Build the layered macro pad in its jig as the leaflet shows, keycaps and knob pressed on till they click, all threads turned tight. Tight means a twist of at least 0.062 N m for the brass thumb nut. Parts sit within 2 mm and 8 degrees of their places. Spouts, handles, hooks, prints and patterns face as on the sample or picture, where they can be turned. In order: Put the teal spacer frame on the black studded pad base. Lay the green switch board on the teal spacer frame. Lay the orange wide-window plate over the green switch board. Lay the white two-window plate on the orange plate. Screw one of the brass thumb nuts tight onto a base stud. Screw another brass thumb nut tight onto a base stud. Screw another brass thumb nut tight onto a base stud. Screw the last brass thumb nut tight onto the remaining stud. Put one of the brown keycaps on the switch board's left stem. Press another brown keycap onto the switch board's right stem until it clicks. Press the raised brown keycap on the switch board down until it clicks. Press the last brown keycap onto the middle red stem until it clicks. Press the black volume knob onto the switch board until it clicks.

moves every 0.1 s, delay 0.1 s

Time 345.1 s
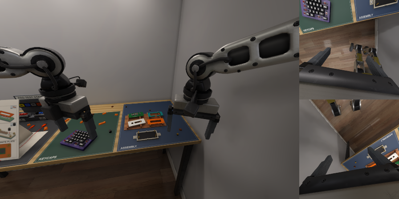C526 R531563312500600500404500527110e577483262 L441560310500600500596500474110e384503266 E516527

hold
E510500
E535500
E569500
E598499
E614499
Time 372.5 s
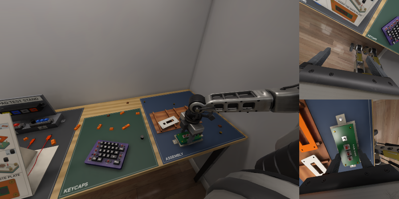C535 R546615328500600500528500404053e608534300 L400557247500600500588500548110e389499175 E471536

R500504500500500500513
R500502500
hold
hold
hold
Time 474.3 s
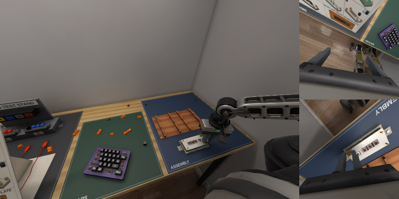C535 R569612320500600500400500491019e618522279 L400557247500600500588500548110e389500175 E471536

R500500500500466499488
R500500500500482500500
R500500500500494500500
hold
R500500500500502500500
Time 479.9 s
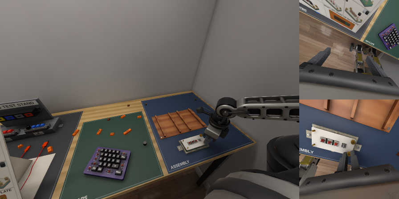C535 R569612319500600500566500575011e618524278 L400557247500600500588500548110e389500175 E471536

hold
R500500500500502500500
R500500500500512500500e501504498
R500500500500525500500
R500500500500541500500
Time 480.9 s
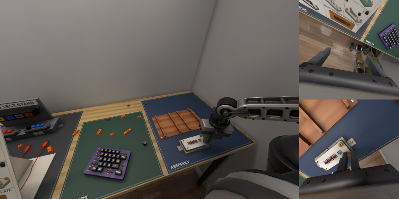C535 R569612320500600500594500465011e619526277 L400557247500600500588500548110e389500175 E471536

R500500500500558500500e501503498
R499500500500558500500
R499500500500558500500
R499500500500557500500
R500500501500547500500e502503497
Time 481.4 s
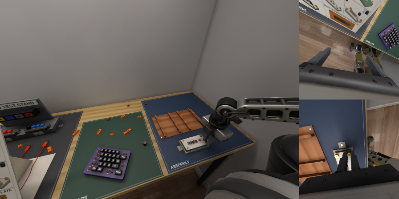C535 R569612319500600500514500401011e619526277 L400557247500600500588500548110e389500175 E471536

R500500501500534500500
R500500501500518500500
R500500500500506500500
hold
hold
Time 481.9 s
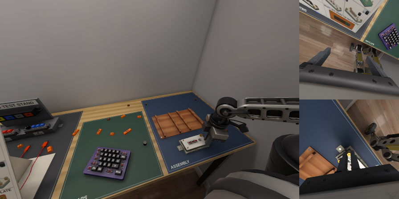C535 R569612319500600500482500402011e619527277 L400556247500600500588500548110e389500175 E471536

R500500500500500500510
R500500500500500500508
hold
hold
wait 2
R500500500500488500500
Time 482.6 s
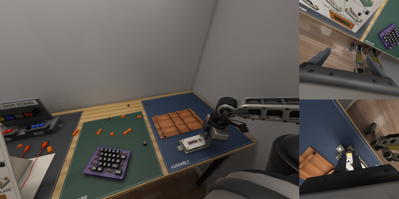C535 R569612319500600500482500402019e619527276 L400556247500600500588500548110e389500175 E471536

R500500500500474500500
R500500500500459500500
R500500500500448500500
R500500500500443500500
R499500500500442500500e500500501
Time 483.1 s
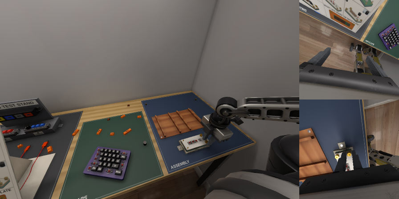C535 R569612319500600500548500412019e619526277 L400556247500600500588500548110e389500175 E471536

R499500500500441500500
R500500501500443501500
R501500500500454500500
R500500500500467500487e501501499
R500500500500482500500
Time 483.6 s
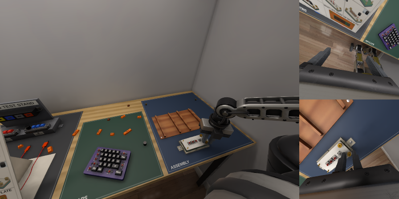C535 R569612320500600500599500490019e619526277 L400557247500600500588500548110e389500175 E471536

hold
R500500500500499500500
R500500500500502500500
R500500500500512500500
R500500500500525500500
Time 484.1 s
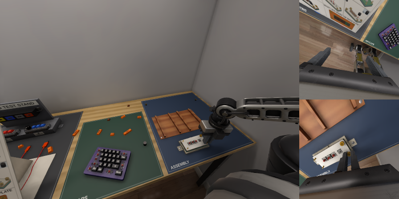C535 R569613319500600500600500497011e619526277 L400557247500600500588500548110e389500175 E471536

R500500500500541500500
R500500500500552500500
R500500500500558500500e501505497
R499500500500559500500
R499500500500559500500
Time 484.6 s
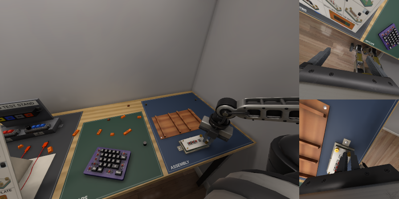C535 R569612319500600500563500422011e619527277 L400556247500600500588500548110e389500175 E471536

R499500501500557500500
R500500501500547500500
R500500501500534500500
R500500501500519500500
R500500500500507500500
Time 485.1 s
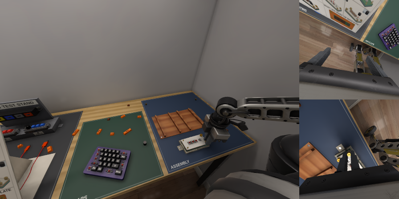C535 R569612320500600500485500401011e619526277 L400556247500600500588500548110e389500175 E471536

hold
hold
R500500500500500500510
R500500500500500500508
hold
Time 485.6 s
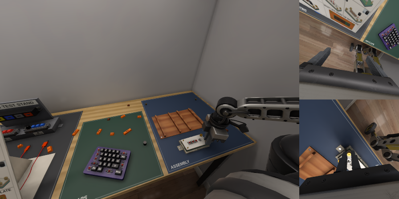C535 R569612319500600500482500402020e619526277 L400556247500600500588500548110e389500175 E471536

hold
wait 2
R500492500
R501485503500499499500
R505484516500493496500
R510487532499486493505
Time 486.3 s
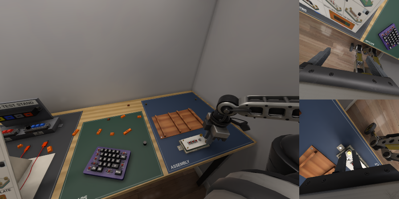C535 R569607321501600500484500401019e619526277 L400556247500600500588500548110e389500175 E471536

R515494549499480490500
R518500560500475488500
R519502565502473486500
R520502567504472486500
R519501568505472487500
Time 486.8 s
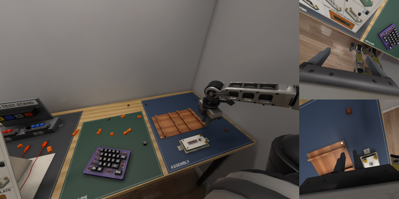C535 R578605350521598505526500404024e611533296 L400556247500600500588500548110e389500175 E471536

R519501568507472487500e482509527
R518501569509472487500e483506523
R518501570510472488500
R517501570511472490500
R516500569511472491500
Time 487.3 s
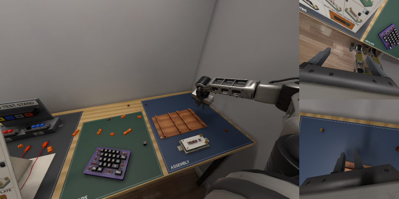C535 R588606387533589532571500429024e601538309 L400557247500600500588500548110e389500175 E471536

R514499565512473492500
R512500559512476494500
R509500543509482495500
R506499527506489497500
R503499513504495499500
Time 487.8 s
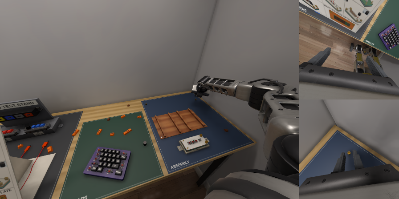C535 R594607416523578558593499463024e591543316 L400556247500600500588500548110e389500175 E471536

R501500504502498500500
hold
hold
hold
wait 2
R500508500500500500496
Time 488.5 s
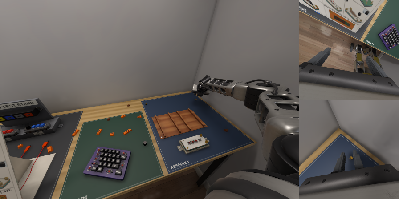C535 R594606418522576561594500466024e591543316 L400557247500600500588500548110e389500175 E471536

R500516500
R499519500
R499517500
R499513500
R500511499
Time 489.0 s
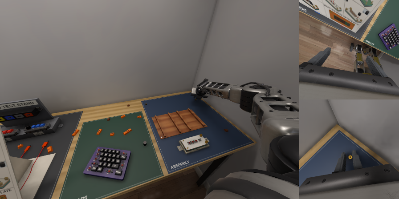C535 R594614418522576561594500466020e588547318 L400557247500600500588500548110e389500175 E471536

R500506500
hold
hold
R500500500500500500488
hold
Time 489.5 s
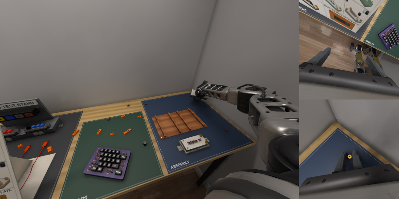C535 R594616418522576561594500466020e587548318 L400557247500600500588500548110e389500175 E471536

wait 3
R500500500500500500496
hold
hold
R500492500
R500484500
R500475500
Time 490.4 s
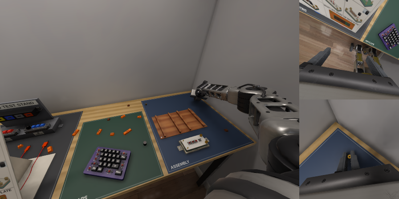C535 R594614418522576561594500466011e589546317 L400557247500600500588500548110e389500175 E471536

R497472498
R484476491500502500500
R469483482500503500500
R456489475500504500500e508490496
R449494471499506500500
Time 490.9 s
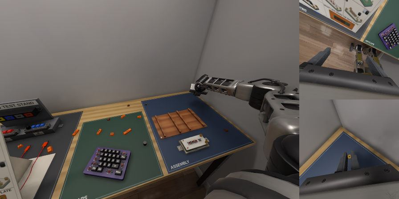C535 R585602413524576560593500463011e595540314 L400557247500600500588500548110e389500175 E471536

R445496469499506500500
R443496469500506500500
R443495468500506500500
R443496468499506500500
R444496468499506500500e476502516
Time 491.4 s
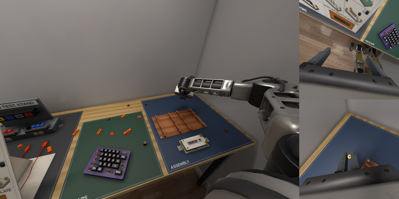C535 R555599396530576557588500453011e589541318 L400556247500600500588500548110e389500175 E471536

R444496469500506500500
R444496469500505500500
R445496469499505500500
R448496470499505500500
R454496474500505500500
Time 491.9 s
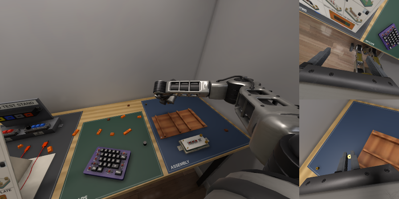C535 R525597379536577554583500444011e571544327 L400556247500600500588500548110e389500175 E471536

R467497481500504500500
R480499488e480499505
R491500495
hold
R500500500
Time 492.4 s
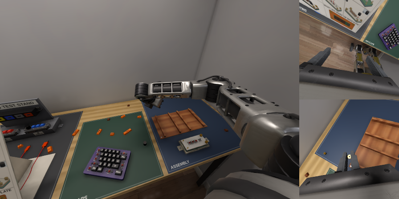C535 R512596371538576552580500441011e562545329 L400556247500600500588500548110e389500175 E471536

hold
B499500499
B491500491
B478500475
R502499499500501500500 B463501458
L502499499 B451503445
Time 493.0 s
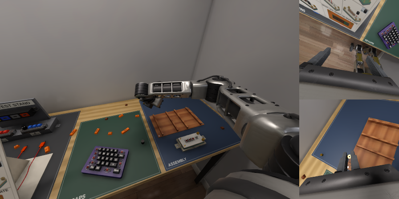C535 R513596371539577552580500441011e565545325 L400557247500600500588500548110e389500175 E471536

R502499499 B444503437
B443503436
B448503441
B457503451
R498501500 B470502465
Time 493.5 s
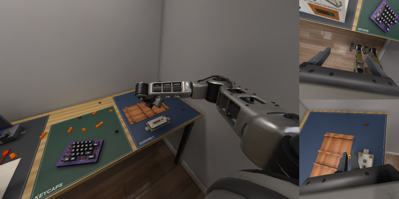C535 R513595371538577552580500440011e564545327 L400556247500600500588500548110e389500176 E471536

R498501500 B485500482
R498501501
R497501502 L499501501
hold
hold
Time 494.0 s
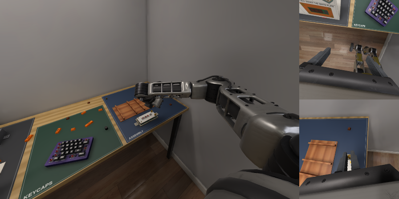C535 R512596371539577551580500440011e561545329 L400557247500600500588500548110e389500175 E471536

hold
hold
hold
R493501498
R485503495500501500500
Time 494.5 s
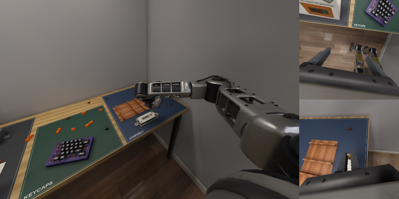C535 R511596371539577551580500440011e560545329 L400556247500600500588500548110e389500175 E471536

R471506490500503500500e470499504
R458508485500504500500e453492505
R448509483500505500500e444495501
R445510482500505500500e440499495
R450511483500505500500e444501490
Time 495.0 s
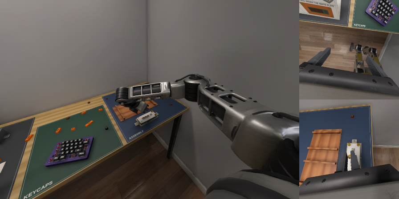C535 R488600363543576548575499434011e535544330 L400556247500600500588500548110e389500175 E471536

R459511486501504501500e454504488
R476512491e474504492
R492510497e491504497
R500505501e499504499
hold
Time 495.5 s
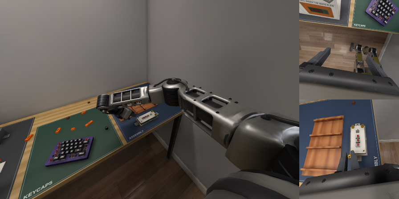C535 R477605359544576547573500431011e522546326 L400556247500600500588500548110e389500175 E471536

hold
hold
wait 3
R501500500
R503501501
R504501501
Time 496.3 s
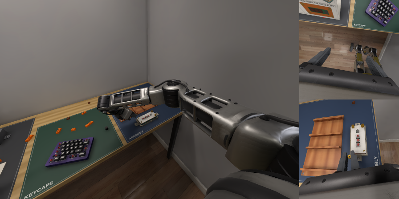C535 R477606359544576547573500431011e523546326 L400557247500600500588500548110e389500175 E471536

R505502501
R505502502
R505502502
R505501501
R505501501
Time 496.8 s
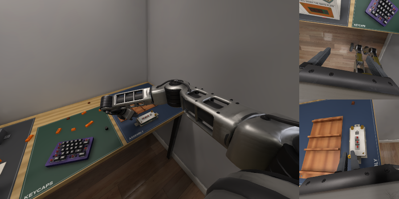C535 R480607360544576547573500431011e525546327 L400557247500600500588500548110e389500175 E471536

R505501501
R505502502
R505502502
R504502501
R503502501
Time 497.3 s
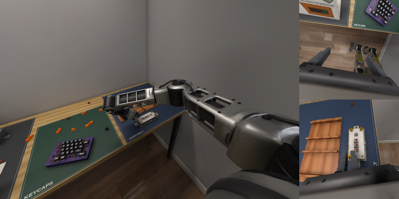C535 R482607361544576547573500431011e528547328 L400557247500600500588500548110e389500175 E471536

R502503501
R501505500
R500505500
R500505500
R500505500
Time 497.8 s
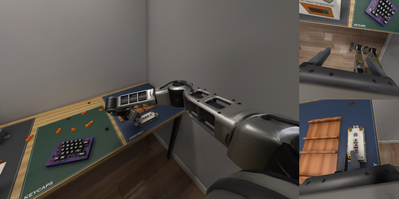C535 R483610361544576547573500431011e528548327 L400557247500600500588500548110e389500175 E471536

hold
R500501500
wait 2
R500501500500500500510
R500501500500500500508
hold
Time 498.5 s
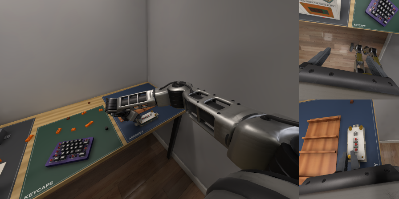C535 R483611361544576547573500431021e528548327 L400557247500600500588500548110e389500175 E471536

hold
R499500501499496500500
R498500501498489501500
R497500502497476502500
R495501503495462503500
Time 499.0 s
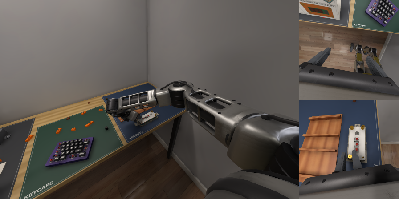C535 R483611361537578551581500441019e533547329 L400557247500600500588500548110e389500175 E471536

R494501503493453503500
R493501501492448502500
R493501499492447500500e546486501
R493501497492449498500e536485499
R493500497493452497500e528484498
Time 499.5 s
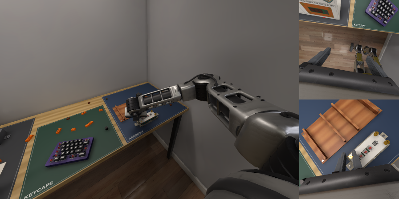C535 R480612362487586550596499527019e557540331 L400557247500600500588500548110e389500175 E471536

R494500496494455497500e519485498
R494500496495459497500e509489499
R495500496496460496500
R497500495496460495500
R498500495497460495500
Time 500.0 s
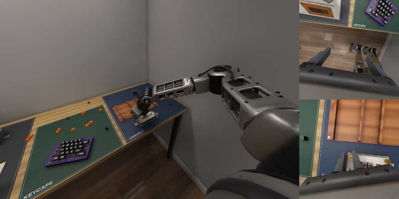C535 R478611360464591520548499588019e562535330 L400556247500600500588500548110e389500175 E471536

R499500495498459494500
R500501495499457493500
R502501496500453493500
R504501497502449493500
R504501498504447493500
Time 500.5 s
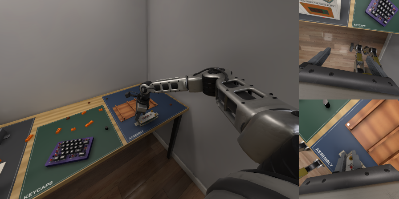C535 R479611358472595491469500595019e554538331 L400556247500600500588500548110e389500175 E471536

R504500499505446493500
R505500501507446494500
R504500502508447496500e482494500
R503500502508447498500
R503500503508447499500
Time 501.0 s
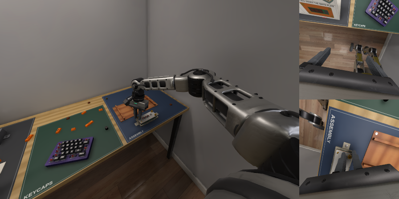C535 R481612358496599486403500525019e543537331 L400556247500600500588500548110e389500175 E471536

R503501503508448500500
R501500503507449502500
R500500503506458502500
R500500502504471502487
R500500501502484502500
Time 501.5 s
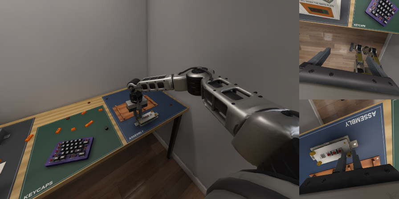C535 R482612360501600499419500441018e545537331 L400557247500600500588500548110e389500175 E471536

R500500500501494501500
hold
hold
R500500500500507500500
R500500500500519500500
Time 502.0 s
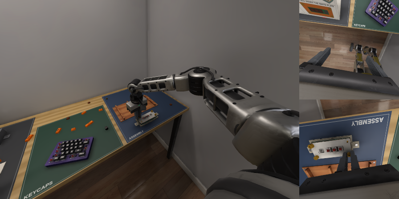C535 R482612360500600500424500435011e545537331 L400557247500600500588500548110e389500175 E471536

R500500500500535500500
R500500500500549500500
R500500500500556500500e499495500
R500500500500559500500
R500500500500559500500
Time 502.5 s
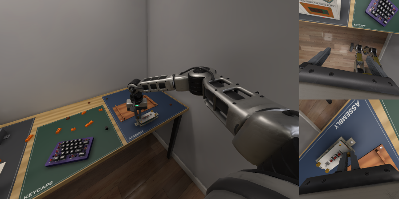C535 R482612360500600500400500509011e545536332 L400557247500600500588500548110e389500175 E471536

R500500500500559500500
R500500500500559500500
R500500500500559500500
R500500500500559500500
R500500500500559500500
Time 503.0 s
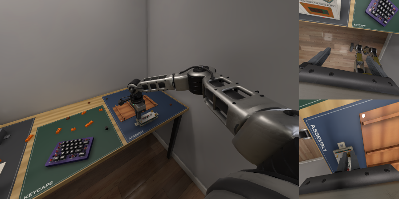C535 R482612360500600500463500593011e545536332 L400557247500600500588500548110e389500175 E471536

R500500500500559500500e499495500
R500500500500559500500
R500500500500559500500
R500500500500559500500
R500500500500559500500
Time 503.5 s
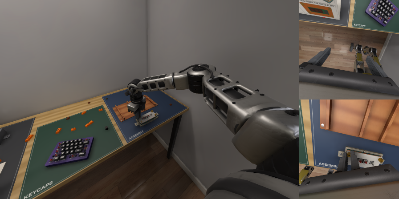C535 R482612360500600500567500574011e544534332 L400557247500600500588500548110e389500175 E471536

R500500500500559500500
R500500500500559500500
R500500500500559500500e499495500
R500500500500559500500
R500500500500559500500
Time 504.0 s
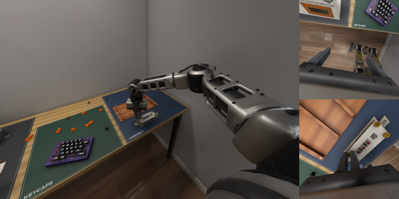C535 R482612360500600500597500474011e544533332 L400557247500600500588500548110e389500175 E471536

R500500500500559500500
R500499500500559500500
R500499500500552500500
R500500500500540500510
R500500500500524500508
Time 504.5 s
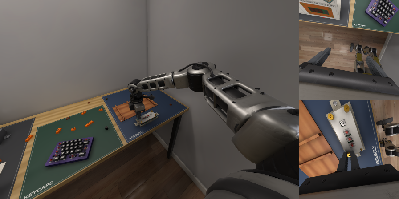C535 R482612360500600500528500404011e544533332 L400557247500600500588500548110e389500175 E471536

R500499500500510500500
hold
R500500500
hold
hold
R500501500500488499500
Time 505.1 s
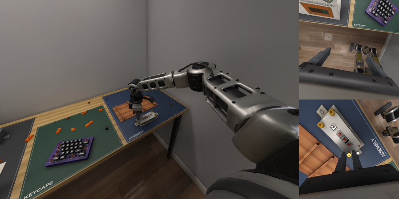C535 R482612360500600500513500401019e544532332 L400557247500600500588500548110e389500175 E471536

R500501500500473499500
R500500500500458500500
R500499500500447500500e500499501
R500500500500442500500
R500500500499441500500
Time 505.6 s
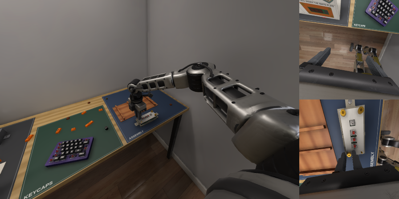C535 R482612360500600500580500441019e543533332 L400557247500600500588500548110e389500175 E471536

R501500500499441500500
R500500500500441500500
R500500500500441500500
R500501500500441500500
R500500500500441500500
